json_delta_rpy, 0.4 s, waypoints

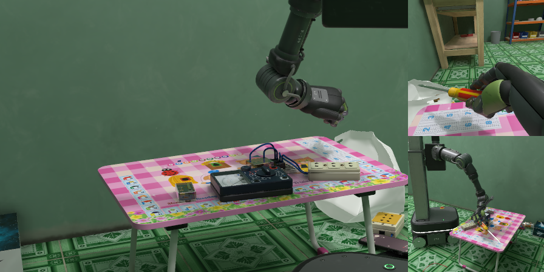R 312 -565 400, 21 -70 -68, -92 -39 11, 17, tips 17 34 113, 25 66 113, 2 68 114, -12 46 59, -24 43 54. Camera -175 918 766, 47 -85 -26, -88 -47 -5

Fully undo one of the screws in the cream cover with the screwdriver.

{"arm": {"position": {"x": 0.4, "y": -0.5, "z": 98.1}, "rotation": {"roll": -0.1, "pitch": 0.0, "yaw": 0.0}, "grip": 0.02, "thumb": {"thumb_x": 6.4, "thumb_y": 34.5, "thumb_z": -19.2}, "index": {"index_x": -1.8, "index_y": -16.7, "index_z": -4.8}, "middle": {"middle_x": 3.1, "middle_y": -20.6, "middle_z": -9.7}, "ring": {"ring_x": 0.0, "ring_y": 0.0, "ring_z": 0.5}, "little": {"little_x": 0.3, "little_y": -0.1, "little_z": 0.0}}}
